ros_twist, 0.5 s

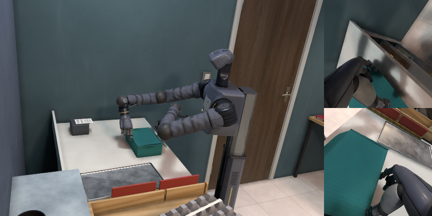R 556 -99 77, -12 -24 -96, -22 95 -21, 54, tips 15 -1 125, 15 93 126, 6 43 74, -10 40 66, -21 39 60. L 350 -141 64, 31 37 -87, -21 92 32, 53, tips 15 0 124, 14 -92 125, 7 -44 74, -10 -40 66, -22 -39 60. Base. Camera 567 1614 932, -11 -93 -36, -99 8 10

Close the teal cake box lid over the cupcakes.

right_twist: {linear: {x: 0.000, y: 0.000, z: 0.000}, angular: {x: 0.00, y: 0.00, z: 0.00}}
right_gripper: {position: 0.015}
right_thumb: {thumb_x: 0.001, thumb_y: 0.049, thumb_z: -0.003}
right_index: {index_x: 0.003, index_y: -0.051, index_z: -0.001}
right_middle: {middle_x: 0.000, middle_y: 0.000, middle_z: -0.009}
right_ring: {ring_x: 0.000, ring_y: -0.002, ring_z: -0.009}
right_little: {little_x: -0.001, little_y: 0.000, little_z: -0.007}
left_twist: {linear: {x: 0.045, y: 0.016, z: -0.001}, angular: {x: 0.02, y: -0.01, z: -0.02}}
left_gripper: {position: 0.054}
left_thumb: {thumb_x: 0.000, thumb_y: 0.000, thumb_z: 0.000}
left_index: {index_x: 0.001, index_y: -0.001, index_z: 0.002}
left_middle: {middle_x: 0.000, middle_y: 0.000, middle_z: 0.000}
left_ring: {ring_x: 0.000, ring_y: 0.000, ring_z: 0.000}
left_little: {little_x: 0.000, little_y: 0.000, little_z: 0.000}
cmd_vel: {linear: {x: 0.000, y: 0.000}, angular: {z: 0.000}}
